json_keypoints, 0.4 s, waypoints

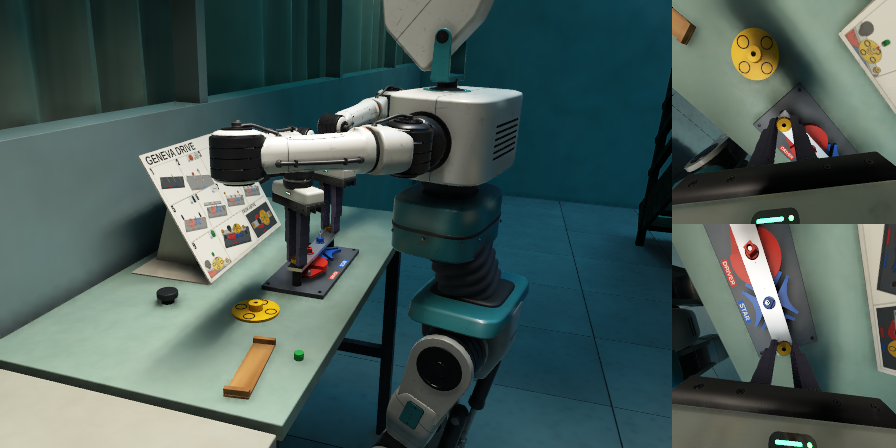R 364 -24 77, 0 0 -100, 98 -21 0, 25. L 306 212 78, 0 0 -100, 94 -34 0, 25. Base. Camera -357 1173 541, 48 -82 -31, -86 -51 3
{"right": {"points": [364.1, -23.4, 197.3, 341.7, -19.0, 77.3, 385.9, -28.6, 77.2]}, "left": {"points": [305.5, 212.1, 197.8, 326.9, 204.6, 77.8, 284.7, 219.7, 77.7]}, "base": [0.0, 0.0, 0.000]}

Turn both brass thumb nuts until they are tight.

{"right": {"points": [364.4, -23.7, 197.6, 354.9, -19.7, 77.6, 373.3, -28.3, 77.5]}, "left": {"points": [306.2, 212.8, 197.4, 315.5, 207.3, 77.4, 297.6, 218.3, 77.3]}}
